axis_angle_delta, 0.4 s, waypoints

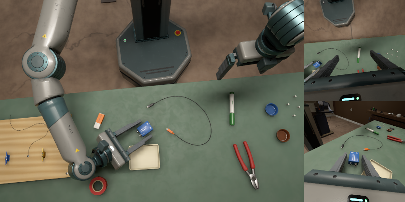R 682 -144 879, -40 77 -49, 89 46 0, 60. L 570 195 1060, 0 0 -100, 0 100 0, 128. Camera 782 -118 1692, -25 3 -97, 15 99 -1

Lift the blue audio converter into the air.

right position: -0.3 0.3 -1.0; rotation: 0.62 0.09 -0.78 0.2
left position: 0.0 0.0 0.0; rotation: 0.11 -0.99 -0.07 0.1
